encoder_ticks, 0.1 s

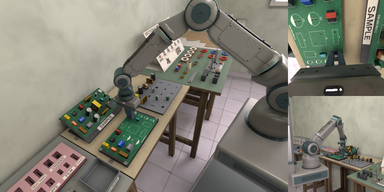R joints -12 50 27 88 -27 49 -53, 561 288 835, 0 0 -100, 98 21 0, 11. Torso joints 492. Base. Camera 99 608 1398, 57 -53 -63, -73 -68 -9
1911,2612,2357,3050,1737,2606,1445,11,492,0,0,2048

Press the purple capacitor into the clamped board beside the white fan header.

1911,2611,2357,3049,1738,2609,1444,26,492,0,0,2048
